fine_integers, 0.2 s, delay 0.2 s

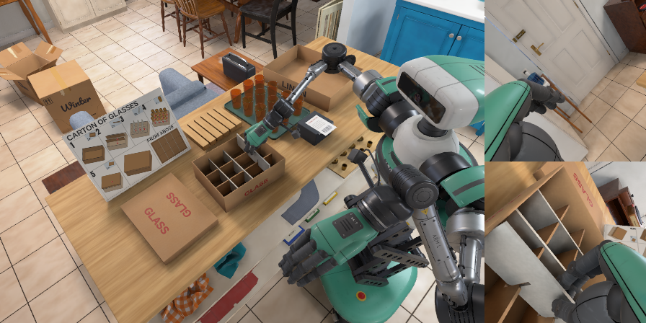R 500 -309 109, 20 -29 -94, 89 46 5, 0, tips 15 39 124, 24 53 126, 7 52 125, -10 43 56, -22 42 51. L 526 308 455, 27 4 -96, -95 -17 -27, 96, tips 15 12 123, 21 -106 124, 4 -106 125, -13 -107 122, -28 -104 102. Base. Camera 679 534 1029, -10 -65 -75, -97 22 -5
49964,-30922,10888,14645,23944,-2025,0,1547,3909,12370,2403,5310,12563,708,5231,12484,-989,4288,5602,-2182,4161,5074,52551,30755,45517,-22399,18749,-2628,9600,1504,1204,12307,2110,-10567,12423,398,-10622,12529,-1254,-10689,12155,-2813,-10439,10221,0,0,0

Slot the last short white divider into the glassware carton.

49894,-30910,10475,14648,23937,-2011,0,1699,5705,11632,2107,4405,12146,549,4245,11915,-1000,4311,5597,-2109,4079,5142,52544,30767,45519,-22399,18750,-2630,9600,1502,1198,12309,2110,-10565,12424,398,-10619,12530,-1255,-10691,12154,-2813,-10437,10222,-19,-18,3
